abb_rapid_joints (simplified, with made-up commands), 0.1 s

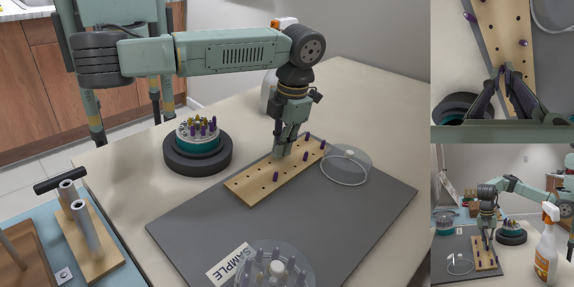R joints 19 109 -86 100 -71 90 -10, 642 273 49, 0 0 -100, 100 3 0, 9. Torso joints 618. Base. Camera 1065 -94 456, -73 34 -60, 40 92 2
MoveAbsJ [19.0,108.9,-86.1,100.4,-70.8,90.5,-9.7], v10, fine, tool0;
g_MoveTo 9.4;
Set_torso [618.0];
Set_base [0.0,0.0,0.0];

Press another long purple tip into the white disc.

g_MoveTo 0.2;
Set_base [0.1,0.0,0.0];
